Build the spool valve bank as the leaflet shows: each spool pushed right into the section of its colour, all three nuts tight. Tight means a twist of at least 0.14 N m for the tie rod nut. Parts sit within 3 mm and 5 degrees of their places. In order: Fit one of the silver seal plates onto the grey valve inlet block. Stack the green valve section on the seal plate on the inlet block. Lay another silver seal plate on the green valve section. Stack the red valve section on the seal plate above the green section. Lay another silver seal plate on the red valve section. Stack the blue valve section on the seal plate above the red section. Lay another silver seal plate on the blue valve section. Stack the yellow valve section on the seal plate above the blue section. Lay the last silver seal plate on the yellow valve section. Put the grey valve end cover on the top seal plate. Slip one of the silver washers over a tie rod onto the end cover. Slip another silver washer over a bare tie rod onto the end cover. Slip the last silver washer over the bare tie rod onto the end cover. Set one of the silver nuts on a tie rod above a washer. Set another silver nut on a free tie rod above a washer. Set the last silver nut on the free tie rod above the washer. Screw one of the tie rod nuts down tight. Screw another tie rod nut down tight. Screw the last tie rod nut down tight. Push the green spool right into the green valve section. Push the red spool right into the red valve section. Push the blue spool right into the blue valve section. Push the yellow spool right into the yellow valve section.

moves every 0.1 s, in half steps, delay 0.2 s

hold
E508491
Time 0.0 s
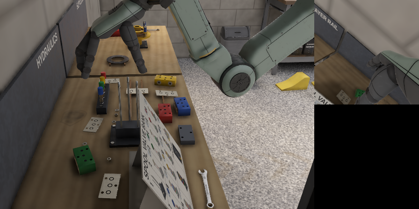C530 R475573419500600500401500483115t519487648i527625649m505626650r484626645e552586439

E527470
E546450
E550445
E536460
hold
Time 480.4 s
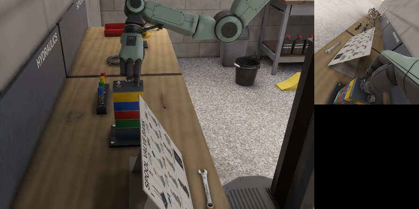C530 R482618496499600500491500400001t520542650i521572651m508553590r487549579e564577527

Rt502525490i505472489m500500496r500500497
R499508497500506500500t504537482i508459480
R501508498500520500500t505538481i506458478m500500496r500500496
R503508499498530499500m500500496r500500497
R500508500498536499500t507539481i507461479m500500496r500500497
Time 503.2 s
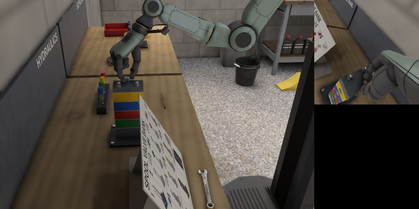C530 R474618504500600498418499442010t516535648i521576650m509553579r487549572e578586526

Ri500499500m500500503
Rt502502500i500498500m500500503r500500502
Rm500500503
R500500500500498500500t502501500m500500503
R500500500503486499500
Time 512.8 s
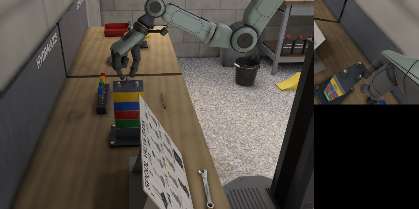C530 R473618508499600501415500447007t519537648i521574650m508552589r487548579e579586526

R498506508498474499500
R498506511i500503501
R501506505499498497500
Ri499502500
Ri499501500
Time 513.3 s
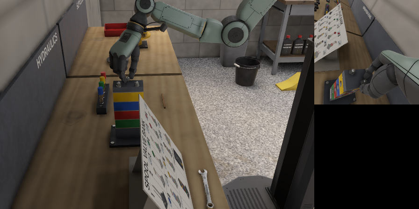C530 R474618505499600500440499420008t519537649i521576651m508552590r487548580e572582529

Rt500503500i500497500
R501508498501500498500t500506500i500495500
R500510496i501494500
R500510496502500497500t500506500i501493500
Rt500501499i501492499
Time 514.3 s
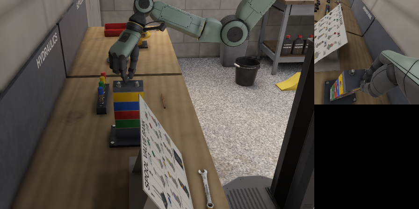C530 R473618504500600500440500420002t519539649i521569651m508552590r487548580e571582529

R503510502501514498500t506541481i508462479
R502510501503528499500m500500496r500500496
R502510501503536499500m500500496
R502510501501538498500m500500496r500500497
R501510503501538498500t511539482m500500496r500501497
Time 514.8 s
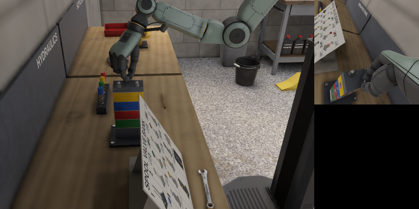C530 R474618504500600500432500427000t516542648i522566650m508552585r487548575e573583528

R501508503503536499500t513539482i507464480m500500496r500501497
R501508503504536498500
R501508505501538498500t517539482m500501497r500501497
R501508505503538499500
R501508505503538499500
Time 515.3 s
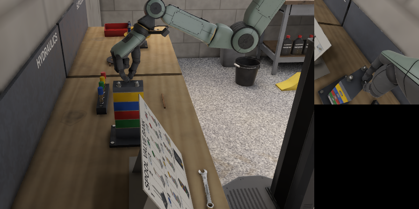C530 R474618504500600500411500454000t511543648i523565650m508552579r487549571e580587525

R502508504503538499500t518539481i506466481m500501498r500502499
R504508505503538499500
R504508505501538498500
R502508504501538498500t519539481
R503508502504538498500
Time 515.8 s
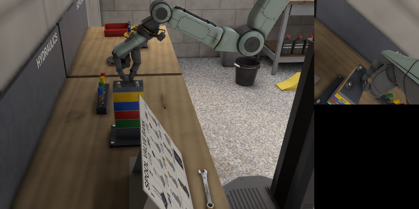C530 R474618504500600500401500488000t512543647i523565650m508554576r487552568e584589522

R505508503504538498500
R503508502501536498500
R504508500501536498500
R504508500502538497500t517540481
R504510500502538497500
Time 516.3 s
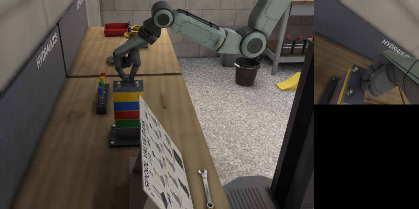C530 R473618505499600500403499523000t515542648i523566650m508554575r487552568e584589518

R504510498501538498500
R504510498501538498500
R504510498502538497500
R503510495502536497500
R501510494499536497500
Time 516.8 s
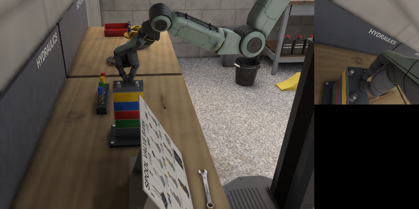C530 R474618505499600500417499555000t520542649i523567650m508554575r487552568e581587514

R503510495499538497500
R501510494501538498500
R500508493501536498500t505539481
R499508495501536498500
R497508493501534498500t501537482i508463481
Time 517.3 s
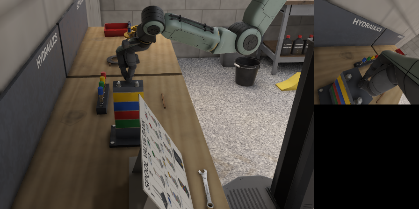C530 R474618506500600501441499581000t527543648i522567650m508554575r487552568e575583509

R497508493499522497500
hold
Rt500537482i508462480
R499508495500500500500
R498502499
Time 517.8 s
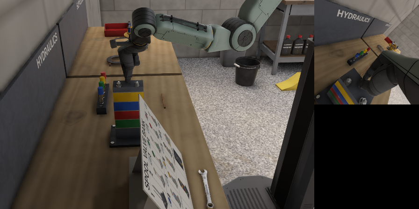C530 R475618505501600501461500592000t527544648i522568650m508554575r487552568e569578506

hold
Rt499537482i508461479
hold
R500500500
Rt498537482
hold
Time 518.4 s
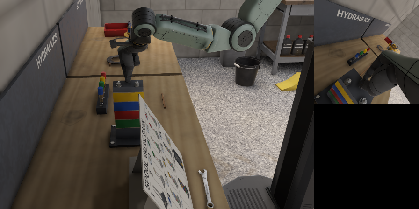C530 R474618505501600501461500592000t527544648i522568650m508554575r487552568e569578506

hold
Rt498535484i508463480
Rt498518494i503481493
Rt501500500i500500501
Rt500500499i500501500
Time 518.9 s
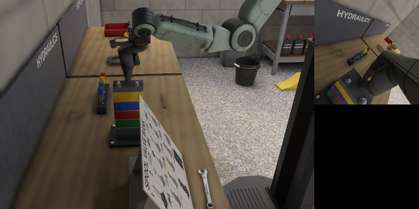C530 R474618505501600501461499592000t526543648i522568650m508554575r487552568e569578506

Rt500500499
Rt500500499i500500499
Rt500499500i500501499
Rt499496500i499505499m500500502r500499501
Rt495494500i499507499m500499506r500498505
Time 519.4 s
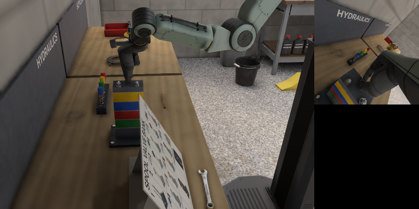C530 R474618505501600501461500592002t527541648i521570651m508554575r487552568e569578506

Rt493494500i499505500m500497507r500497508
Rt493495500m500500506r500497508
Rt494497500m500501505r500499506
Ri500499500m500501505r500500504
Rt497500501m500500503
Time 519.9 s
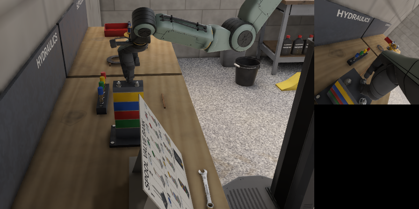C530 R474618505501600501461500592010t521535648i521577650m508552582r487549574e569578506

Rm500500503
Rt499501501m500500503
R500504500500486500500t500501500
R501508498501462498500t501501500
R503508499501442498500t501501500
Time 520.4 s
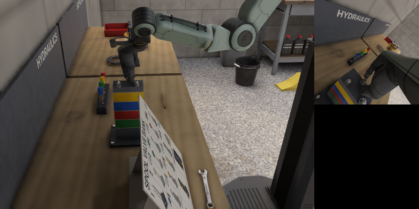C530 R474618505501600500460500592011t517534649i521576650m508552589r487549579e569578506

R502508501501428498500t500501500
R501508503500424500500t499500500
R501508503500424500500t499499500
R501508503500426500500
R500508500499428502500
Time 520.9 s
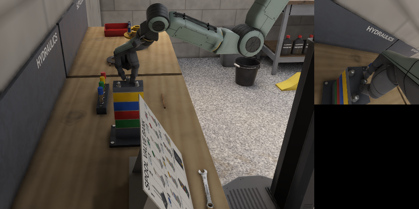C530 R474618505501600501415501552008t520537649i521577650m508553589r487549579e579586513

R500508496497430501500t497498500i500496499
R499508490498430499500t497497500i501496499
R499508483498428499500t497497501i501495499
R500508477497428501500
R501508470496428500500t501503500i501495499
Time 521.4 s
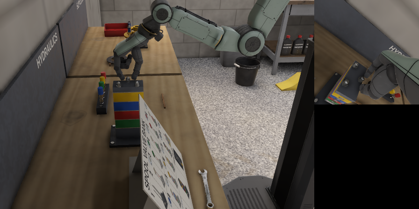C530 R474618508501600502401501490011t519536648i520579650m508553590r487549579e584589521

R506508466495424497500t501502500i500498500
R510508459496420495500i500499500
R510508467499420497500t501500500
R502508492499422497500i500504501
R499510509498420496500i499504501
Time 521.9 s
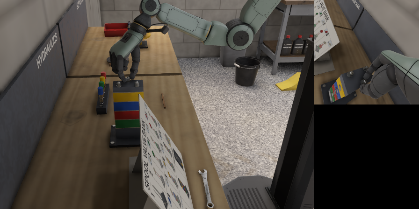C530 R474618504500600502429501429007t519536649i521572649m508553590r487549579e576585527

R496510514498418496500t501502499i500505501
R499510509499430497500i500503501
R502510501500446496500i500499500
R504510498502468497500t499500500
R505510499501486498500t499499500i500498500
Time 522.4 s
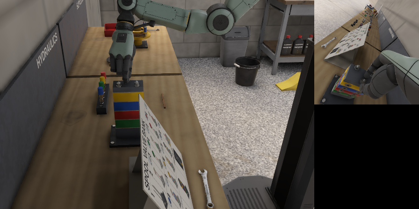C530 R473618505499600500486500401010t520537649i520579651m508553590r487549579e558572530

R507510500
R504510500i500499500
hold
R503512502
R505512503504500498500i500499500
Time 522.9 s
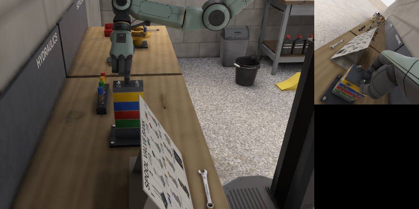C530 R474618504500600499501499400009t519536648i521577650m508553590r487549579e553568530

R504512505
R502512504503500499500
Ri500498500
hold
Ri500497499
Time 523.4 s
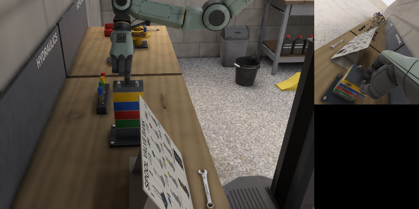C530 R474618505500600500501500400009t519536648i521577650m508553590r487549579e553568530

R502514504t500504500i501494500
R501516505
Rt500504500i501494500
Rt500499500i501491499
Ri501490499
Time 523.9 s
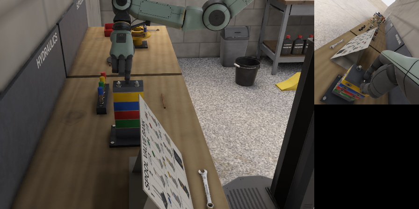C530 R474618504500600500501500400006t519539649i521575651m508553590r487549579e553568530

Ri501489499
Ri502488498
Rt501510498i503484495m500500499
R503518507t503523493i505473489m500500496r500500497
R503518507504504500500t504535486i507463481
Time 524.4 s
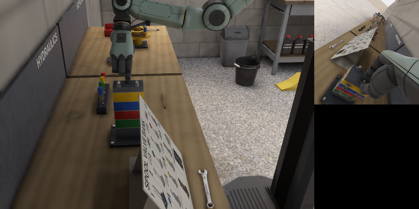C530 R474618504500600499501499400004t519538648i521569652m508553590r487549579e553567530

R503516507503518499500t505538483i508460478m500500496r500500496
R501516505503530499500i508460478m500500496r500500497
R501516505504536498500t506538483m500500496r500500497
R501516505503538499500t508537483m500500496r500500497
R500516507504538500500m500500496r500501497
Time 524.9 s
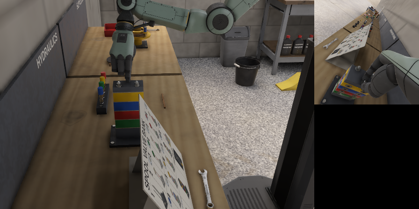C530 R474618504500600500485500401000t516542648i522566651m508553583r487549574e557571531

R500516507504538500500
R499516506503538499500t513537483m500500497r500501497
R498516508503538499500
R499516509503538499500t516538483m500501498r500501497
R499516509504538500500
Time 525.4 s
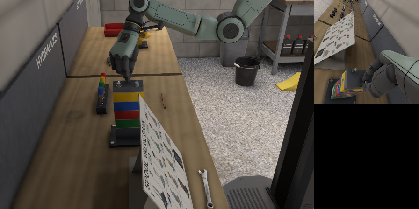C530 R474618504500600500452500412000t511542647i523564650m508553578r487550570e567579529

R499516509504538500500t517538482m500501499r500502499
R499516509503538499500
R500516512503538499500t512537483
R501516510503538499500
R501516510503538499500
